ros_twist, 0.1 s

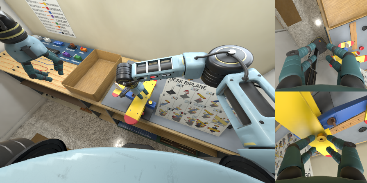R 431 13 212, 26 -29 -92, 77 64 1, 28, tips 19 -22 131, 19 22 131, -19 22 131, -19 -22 131. L 359 357 416, 0 0 -100, 80 -60 0, 26, tips 19 21 131, 19 -21 131, -19 -21 131, -19 21 131. Base. Head 5 57. Camera 123 9 693, 54 4 -84, 8 -100 0

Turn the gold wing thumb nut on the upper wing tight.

right_twist: {linear: {x: 0.012, y: 0.032, z: -0.012}, angular: {x: 0.00, y: -0.02, z: 1.89}}
right_gripper: {position: 0.028}
right_thumb: {thumb_x: 0.000, thumb_y: 0.000, thumb_z: 0.000}
right_index: {index_x: 0.000, index_y: 0.000, index_z: 0.000}
right_middle: {middle_x: 0.000, middle_y: 0.000, middle_z: 0.000}
right_ring: {ring_x: 0.000, ring_y: 0.000, ring_z: 0.000}
left_twist: {linear: {x: 0.000, y: 0.000, z: 0.000}, angular: {x: 0.00, y: 0.00, z: 0.00}}
left_gripper: {position: 0.026}
left_thumb: {thumb_x: 0.000, thumb_y: 0.000, thumb_z: 0.000}
left_index: {index_x: 0.000, index_y: 0.000, index_z: 0.000}
left_middle: {middle_x: 0.000, middle_y: 0.000, middle_z: 0.000}
left_ring: {ring_x: 0.000, ring_y: 0.000, ring_z: 0.000}
cmd_vel: {linear: {x: 0.000, y: 0.000}, angular: {z: 0.00}}
head: {pan: 0.00, tilt: 0.00}
